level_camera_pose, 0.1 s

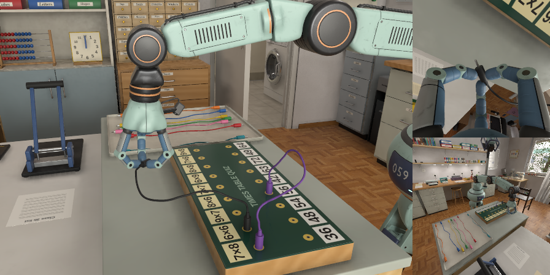R -136 328 668, -10 100 2, 24 4 -97, 15, tips 0 -16 132, 14 8 132, -12 6 132. Base. Camera 436, 0 37 93, 100 0 0
R466582417490600502524504403015t500500500i500500500m500500500 B500500500

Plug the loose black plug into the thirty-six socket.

R474582418500600501481501402000t500501499i496498498m503500498
